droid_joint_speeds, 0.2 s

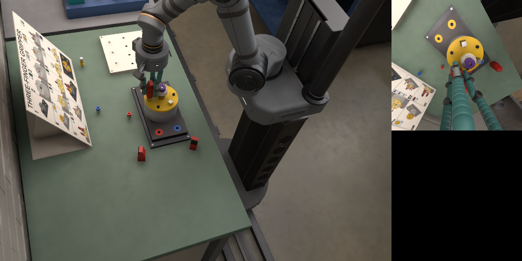R joints -40 72 18 124 -11 44 47, 431 -50 150, 0 0 -100, -100 0 0, 29. Torso joints 808. Base. Camera 680 738 1138, -29 -49 -82, -93 33 12

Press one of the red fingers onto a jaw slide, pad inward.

[0.01, -0.01, 0.01, 0.00, 0.00, -0.01, 0.01, 0.84, 0.000, 0.000, 0.000, 0.00]
